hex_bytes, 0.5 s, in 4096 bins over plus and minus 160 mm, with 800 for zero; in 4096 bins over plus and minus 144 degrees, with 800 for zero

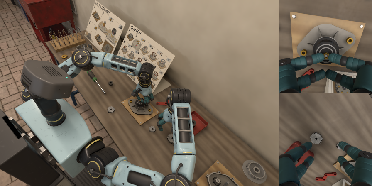R 175 710 401, 0 100 0, -99 0 14, 55, tips 18 -36 131, 19 35 131, -19 35 131, -19 -35 131. L 59 784 612, -1 100 0, -70 -1 71, 6, tips 19 12 109, 19 -10 110, -19 -7 109, -19 7 109. Base. Camera 850, 4 76 65, 100 -5 0

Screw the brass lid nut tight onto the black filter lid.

80080080080080080082C80080080080080080080080080080080080081F7937F88027FF98EFFF8007CE7E98008487DC8008047DD8007FC7DD800800800
